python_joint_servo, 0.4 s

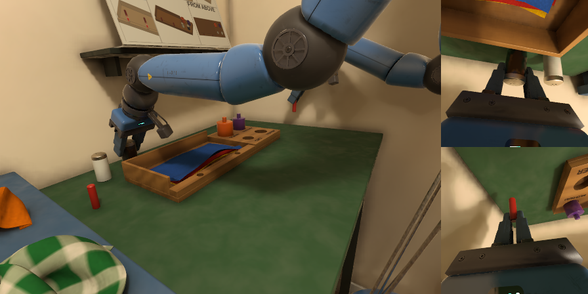R joints 19 -3 119 7 -85 -13, 498 -330 117, 52 -4 -85, 8 100 0, 13. L joints 1 27 66 1 -57 -1, 729 227 62, 59 0 -81, 0 100 0, 39. Torso joints 683. Base. Camera 170 531 249, 59 -74 -33, -79 -61 -6
right.servo_j([0.333, -0.054, 2.074, 0.130, -1.486, -0.225])
right.gripper.move(0.013)
left.servo_j([0.021, 0.476, 1.152, 0.013, -1.002, -0.019])
left.gripper.move(0.039)
torso.move(0.683)
base.move(0.000, 0.000, 0.000)

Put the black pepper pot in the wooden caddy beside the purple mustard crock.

right.gripper.move(0.008)
left.servo_j([0.020, 0.439, 1.322, 0.015, -1.137, -0.021])
left.gripper.move(0.029)
